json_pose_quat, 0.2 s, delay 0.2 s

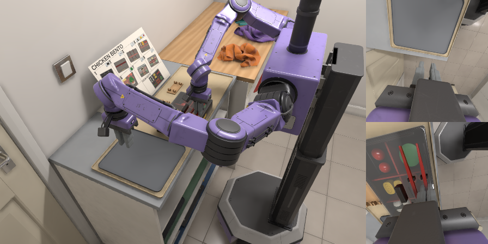R 374 112 78, 0 0 -100, -100 2 0, 7. L 476 483 215, 0 0 -100, -100 1 0, 18. Base. Camera 34 916 850, 34 -64 -69, -90 -43 -4
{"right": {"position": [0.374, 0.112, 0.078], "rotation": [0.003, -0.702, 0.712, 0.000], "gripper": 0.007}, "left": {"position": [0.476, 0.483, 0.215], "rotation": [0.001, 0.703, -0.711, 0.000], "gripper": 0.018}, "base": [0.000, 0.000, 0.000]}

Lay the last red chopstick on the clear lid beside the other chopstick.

{"right": {"position": [0.373, 0.111, 0.078], "rotation": [0.003, -0.702, 0.712, -0.001], "gripper": 0.022}, "left": {"position": [0.476, 0.482, 0.215]}}
